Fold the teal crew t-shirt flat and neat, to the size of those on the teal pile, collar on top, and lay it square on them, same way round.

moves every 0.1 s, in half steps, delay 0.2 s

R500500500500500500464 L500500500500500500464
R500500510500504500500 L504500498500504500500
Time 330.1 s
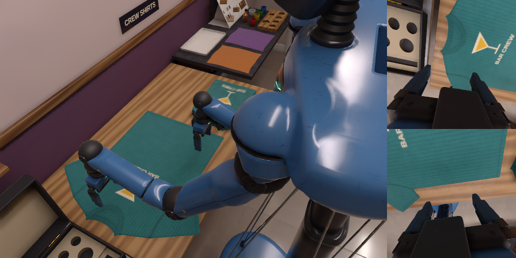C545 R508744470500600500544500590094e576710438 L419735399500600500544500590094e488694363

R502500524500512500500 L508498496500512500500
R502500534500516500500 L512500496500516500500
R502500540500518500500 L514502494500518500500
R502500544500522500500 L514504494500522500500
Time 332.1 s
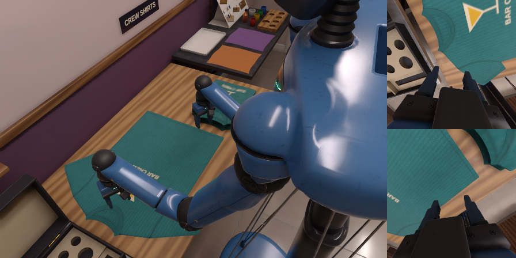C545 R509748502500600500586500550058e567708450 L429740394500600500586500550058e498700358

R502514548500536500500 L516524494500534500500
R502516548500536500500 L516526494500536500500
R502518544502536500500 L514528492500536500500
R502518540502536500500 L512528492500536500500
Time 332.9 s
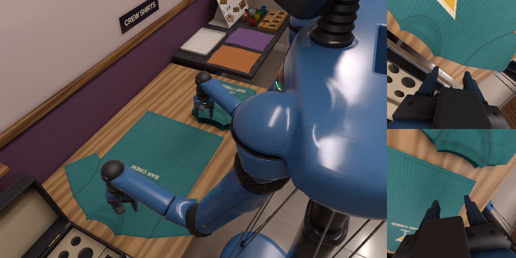C545 R510755519500600499600500502058e562705459 L435751391500600500600500502058e504704355

R502522518500536502500 L506532496500536500500
R502522514500536500500 L504532498500536500500
R500522512500534500500 L504532498500534500500
R500522508500530500500 L504532498500530502500
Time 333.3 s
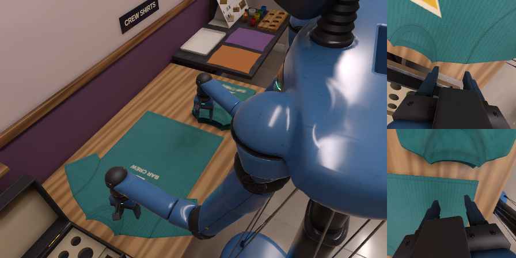C545 R510760524500600500596500474058e561704462 L436758390500600500597500474058e507705353

R500524504500524500500 L502532498500524502500
R500526500502516500500 L502532500500516500500
R500530500 L500532500
R500534500500502500500 L500534500
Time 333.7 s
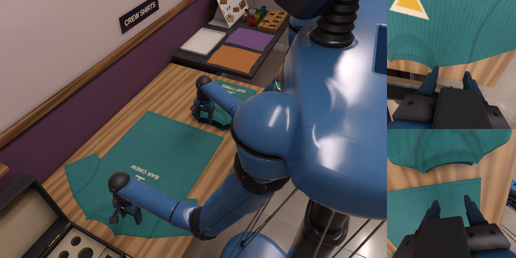C545 R510766526500600500589500454058e560703464 L437766390500600500589500454058e508705353

R500536500 L500538500
R500538500 L500538500
R500538500 L500534500
R500534498 L500532500
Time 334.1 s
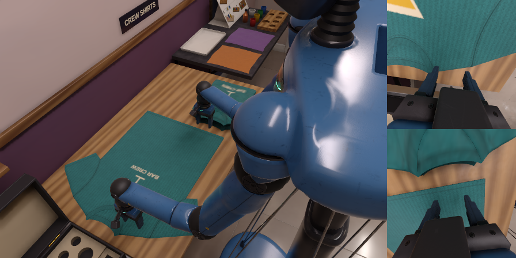C545 R510774526500600500588500452058e560703464 L437774390500600500588500453058e507705353

R500530498 L500530500
R500526500 L500524500
R500514500 L500512500
hold
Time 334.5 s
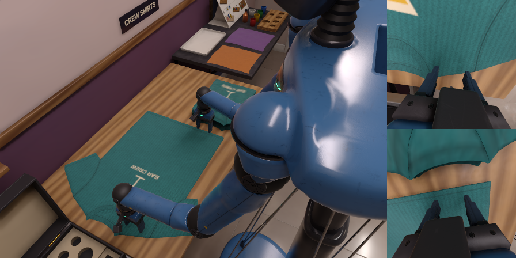C545 R510781526500600500588500452058e559702465 L437781390500600500588500453058e506704354

hold
L502500498
hold
hold
hold
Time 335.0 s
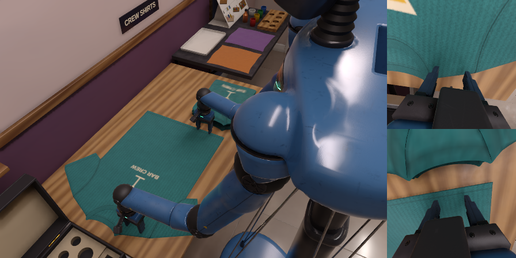C545 R510782526500600500588500452058e558702466 L437782390500600500588500453058e506704354

hold
R500510500 L502510502
R500518500 L502518502
R500520500 L502520502
R500520500 L500520500
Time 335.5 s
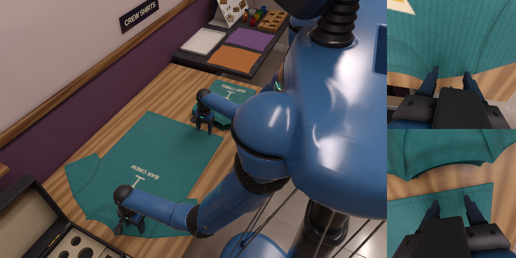C545 R510784526500600500588500452058e558702466 L437784390500600500588500453058e505704354

R502516500 L500518500
R500512500 L500512500
R500510500 L500508500
R500508500 L500508500
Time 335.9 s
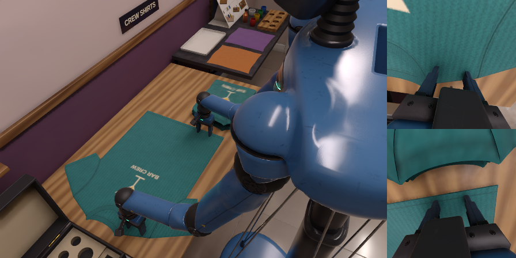C545 R510788526500600500588500452058e557701467 L437788390500600500588500453058e504704355

R500506500 L500506500
L502506500
R500504500
hold
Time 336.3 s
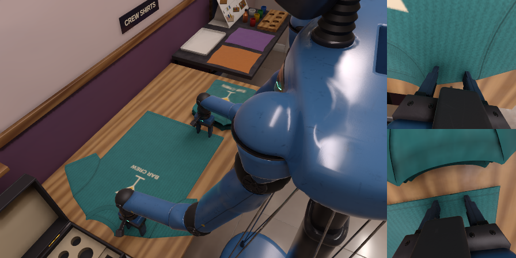C545 R510789526500600500588500452058e556701468 L437789390500600500588500453058e503703355

hold
R500504500500500500490 L502506498500500500490
R500504500500500500490 L502506498500500500490
R500504500500500500490 L502506500500500498490
hold
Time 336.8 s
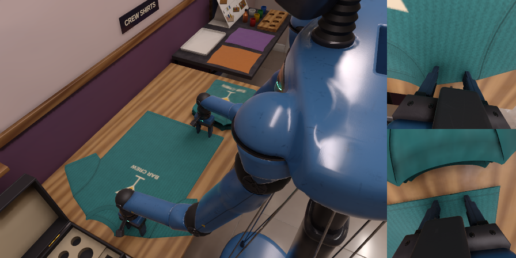C545 R510789526500600500588500452058e556700468 L437789390499600500588501453058e504703355

R500504500500500500495 L502506498498500500490
L502506498
hold
hold
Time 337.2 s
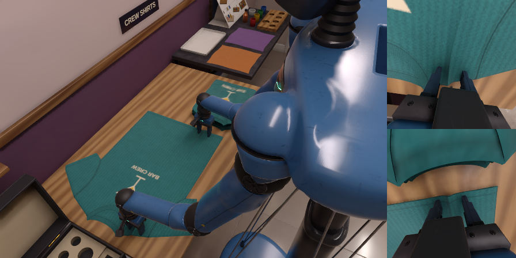C545 R510789526500600500588500452048e556701468 L437789391500600500588500453045e503703355

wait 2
R502504498500500500490 L502506498500500498490
R502504498500500500490
R500504498500500500497
hold
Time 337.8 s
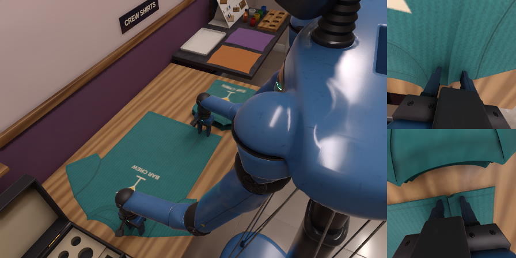C545 R510789526500600500588500452036e557701468 L437789391500600500588500453045e503703355

hold
L502506498498500500497
hold
hold
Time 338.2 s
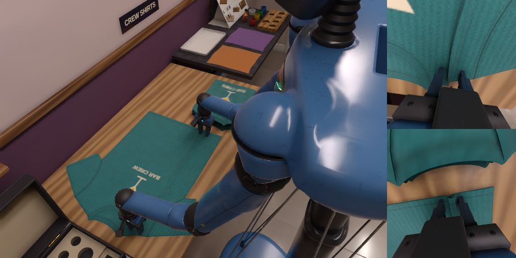C545 R510789526500600501588501452033e557701468 L437789391500600500588500453035e503703355

hold
hold
R500504498498500500490 L504506498500500498490
hold
L502506498500500500497
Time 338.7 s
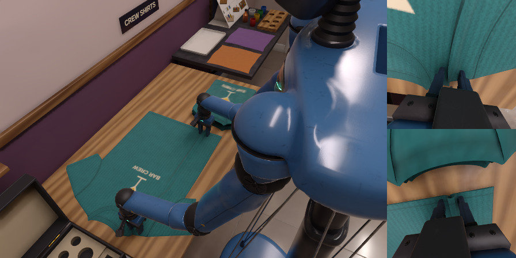C545 R510789526500600500588500452033e557701468 L437789391500600500588500453027e503703356

hold
hold
hold
hold
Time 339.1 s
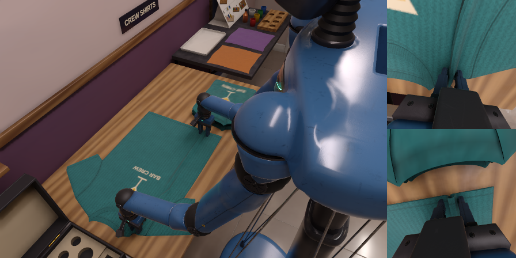C545 R510789526500600500588500452033e557701468 L437789391499600501588501453021e504703355

R502504500500500500497
hold
hold
hold
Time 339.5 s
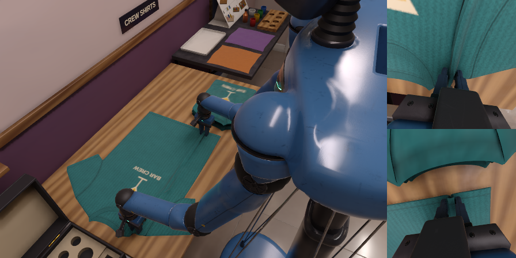C545 R510789526499600500588501452021e557701468 L437789391499600501588501453021e504703355

hold
R500504498500500498490 L502506498498500498490
R500504498500500498490 L502506498498500498490
R502506498500500500494 L502506498500500500490
R502504498500500500494 L502506498500500500493
R502504498 L504506496498500498494
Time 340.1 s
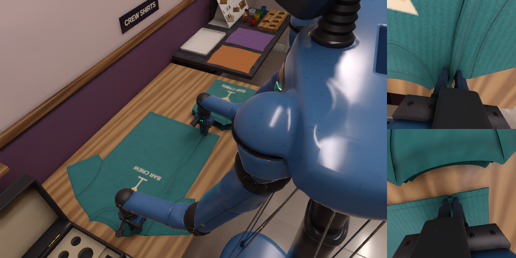C545 R510789526500600500588500452012e556701468 L437789391500600500588500453014e503703356

L504506498498500498494
L502506498500500500494
L502506498
hold
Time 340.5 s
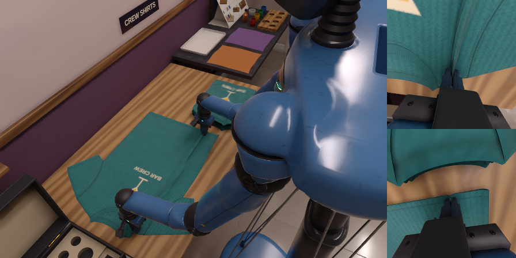C545 R510789526500600501588500452005e557701468 L437789391500600500588500453005e503703355

hold
L502506498498500498490
hold
hold
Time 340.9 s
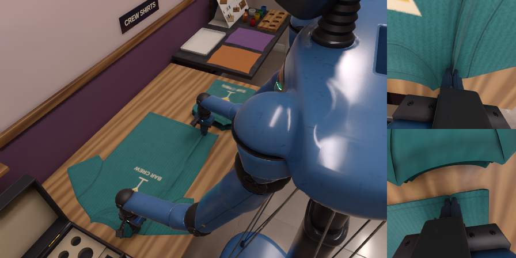C545 R510789526500600501588500452005e557701468 L437789391499600501588501453005e504703355

hold
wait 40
R500494498 L502496498
R500484500 L500486498
R500476502 L496476500
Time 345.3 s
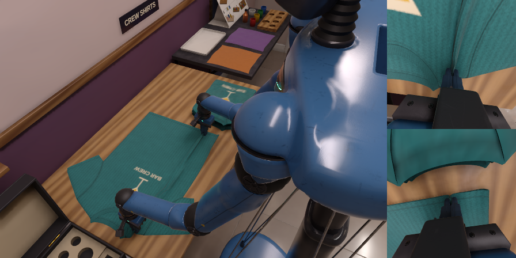C545 R510789526500600500588500452005e557701468 L437789390500600500588500453004e503703355

R498472502 L498472500
R498470502 L498470500
R498470502 L496468500
R496470504500500502500 L494468500500500502500
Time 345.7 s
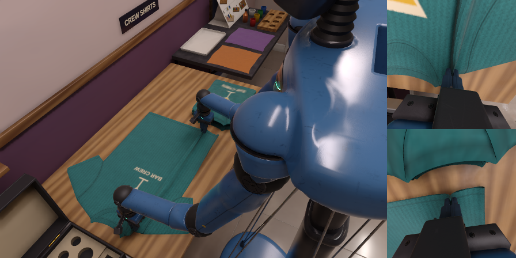C545 R510784526500600500588500452004e558702467 L436784391500600500588500453004e505704355

R494468504500500504500 L494470502502500504500
R494468504502500504500 L494470504502500504500
R492468506504500504500 L492468504502500504500
R490466506504500506500 L490466504504500506500
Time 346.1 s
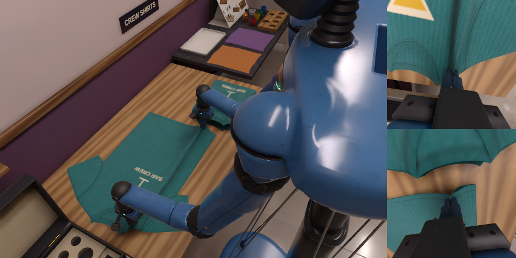C545 R509777527498600501588502452004e559702466 L435777391498600501588502453004e506704354

R490466506504500506500 L488466506504500506500
R488466506504500506500 L488466506502500506500
R486466508502500506500 L486466506502500506500
R486466508502500506500 L486466508504500508500
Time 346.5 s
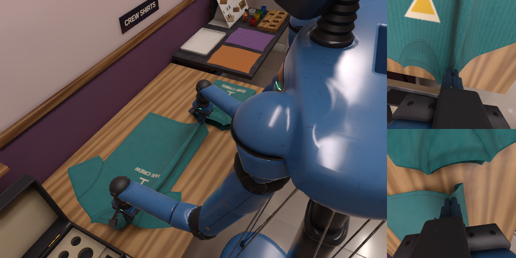C545 R506769528494600504588507452004e560703464 L433769392494600504588507453004e507705353

R486464508504500508500 L484464508504500508500
R484464508504500508500 L484466508504500506500
R484466508504500506500 L484466508504500506500
R482464510504500506500 L482464510504500508500
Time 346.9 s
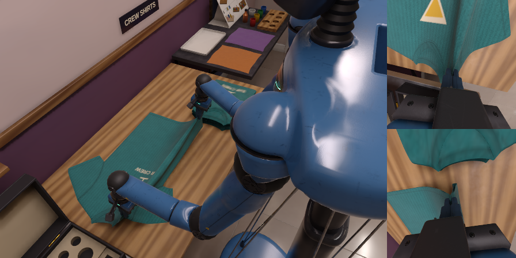C545 R503762530488599506587513453004e560703464 L429762394488599506587513453004e507705353

R482464510504500508500 L482464510504500508500
R482464510504500508500 L482464510504500508500
R482466510504500508500 L482464510504500508500
R482464510504500508500 L480464510504500508500
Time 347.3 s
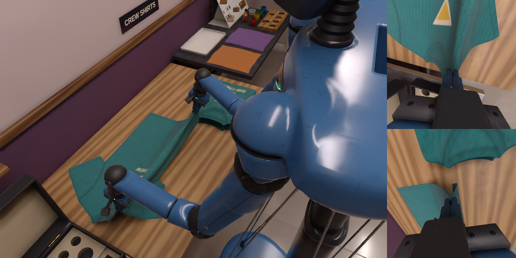C545 R499754532483598509586519453004e559703465 L426754396483598509586519454004e506705354

R482464510504500506500 L480466510504500508500
R480466512504500506500 L480466510504500506500
R480468512504500508500 L480468510504500506500
R480468512504500508500 L478468510504500508500
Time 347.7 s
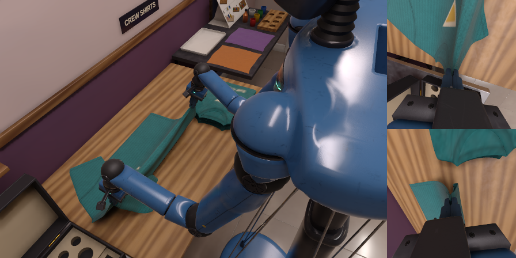C545 R495746535478597512585525454004e558702466 L421746399478597512585526454004e504704355

R480468512504500506500 L480468510502500508500
R480468510504500506500 L480468510502500506500
R480470510502500506500 L480470510504500506500
R480472510502500506500 L480472510504500506500
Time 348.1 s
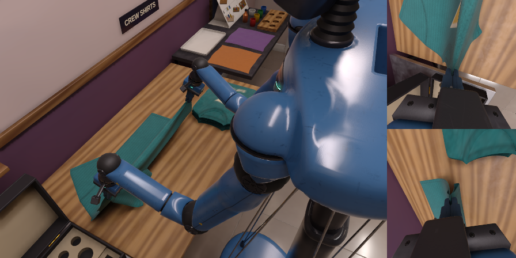C545 R490739537473595515584531455004e556700468 L417739401473595514584531455004e502702356

R480474510504500506500 L480474510502500506500
R482476510504500506500 L482476510502500506500
R484476510502500506500 L482476510504500506500
R484478510502500504500 L484478508504500506500
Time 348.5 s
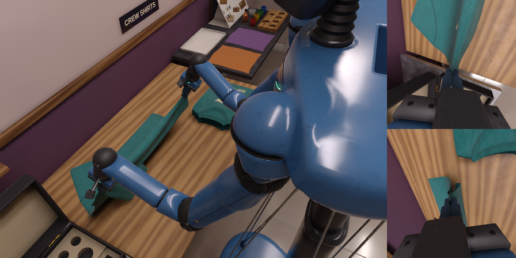C545 R485733540469593517582536456004e554699470 L412733403469594517582535456004e499701358

R484480510504500504500 L484480508502500506500
R486480508504500504500 L484480508502500506500
R486480508502500504500 L486482508502500504500
R486484506502500504500 L488484506502500504500
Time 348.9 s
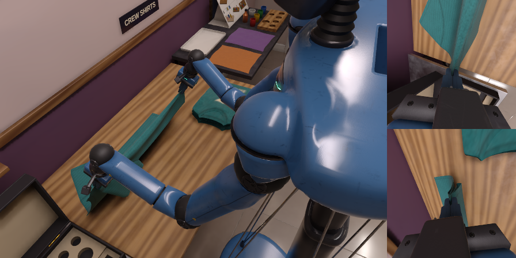C545 R482729542465592519581540456004e552697472 L408729406465592519581540456004e496699359

R490486506502500504500 L488486504
R494492504 L492490502502500502500
hold
hold
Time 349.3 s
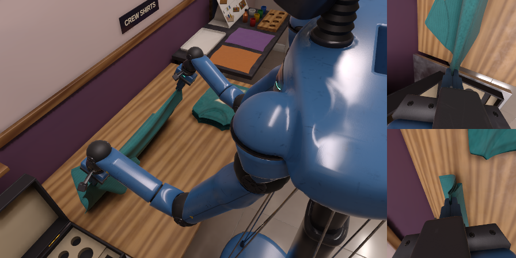C545 R479725543463591520580542457004e550696473 L405725407463591520580542457004e494698360

hold
hold
hold
L500498500
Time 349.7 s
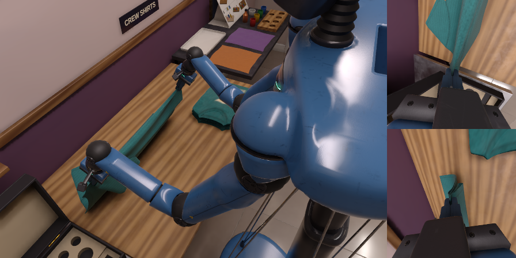C545 R479725543463591520580542457004e550696474 L405725407463591520580542457004e494698360

hold
hold
L502498500
hold
hold
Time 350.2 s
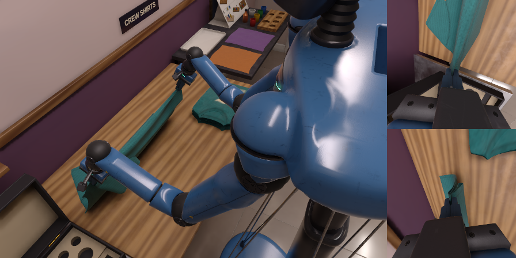C545 R479726543463591520580542457004e550696474 L405725407463591520580542457004e494698360

hold
hold
hold
hold
hold
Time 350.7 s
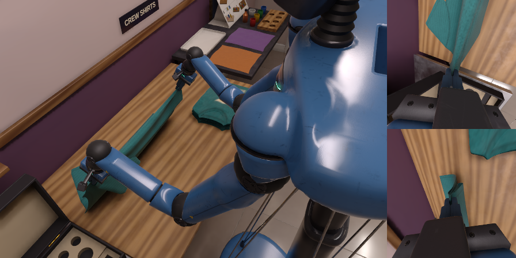C545 R479726543463591520580542457004e550696474 L405725407463591520580542457004e494698360

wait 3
R504504498 L502506498
R506512496 L504512496500500502500
R506516496502500502500 L506516496
R506516498 L506516496
R508518498500500502500 L508518496502500502500
R508518496500500502500 L508518496502500504500
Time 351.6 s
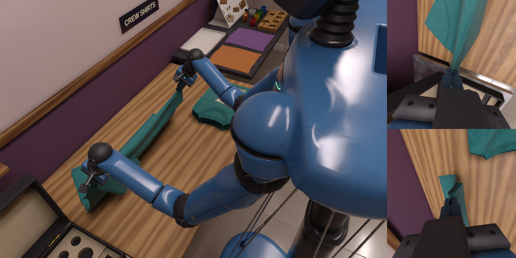C545 R480728543462590521579543457004e551697472 L406728407462590520579543457004e496699359

R510520494502500502500 L508518494
R510520496 L510520494
R512520496502500502500 L510522494502500502500
R514520494 L512520494502500504500
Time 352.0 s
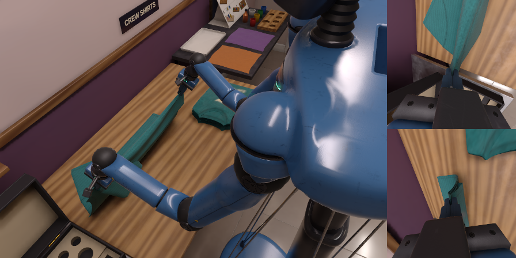C545 R481732542461590521579544457004e554699470 L408732406461590521579544457004e499701358

R514520494502500504500 L514520492
R514522492 L514520492502500502500
R516522492 L514522490502500502500
R516522490502500502500 L516522490500500504500
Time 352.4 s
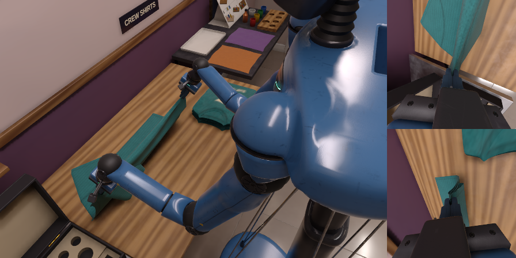C545 R484737541459589522578546458004e557701467 L410737404460589522578546458004e503703356

R518522490502500504500 L518522490500500504500
R520522490 L520522490502500504500
R522522490502500502500 L522522488
R524522488502500504500 L522522488502500502500
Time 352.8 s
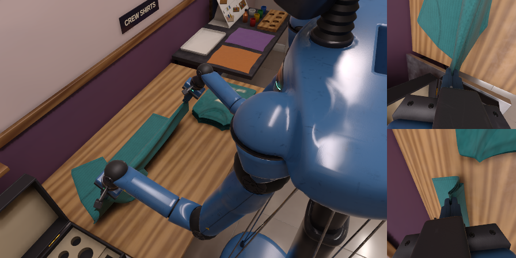C545 R487742539458588523577548458004e561704463 L414742402458588522577548458004e508705353

R524522488 L522522488502500504500
R524522486502500502500 L524524486
R524524486502502504500 L526524486502500504500
R526524486 L526524486
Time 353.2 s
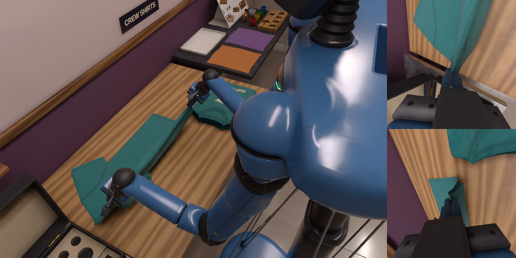C545 R492747536456587523576550459004e565706459 L418747400456587524576550459004e514708349

R526524486502500502500 L526524486502500502500
R526524486 L526524486502500504500
R526524486502500504500 L526524486
R526524486502500504500 L526524486502500504500
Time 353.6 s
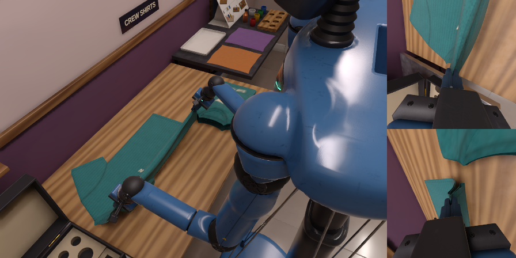C545 R498753533454585525575552459004e570708453 L424753397455585525575552459004e522709346

R526526488502500504500 L526526486502500504500
R522524488 L524524486
R514514492 L514514492
hold
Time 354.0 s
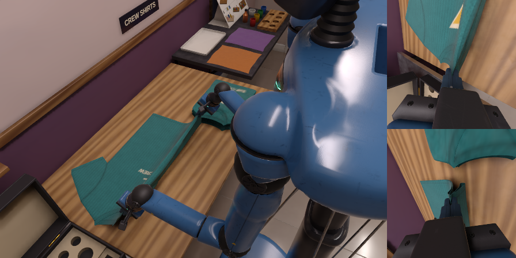C545 R503759530452584526574555460004e575710448 L430759394452584526574555460004e529710342

hold
hold
hold
hold
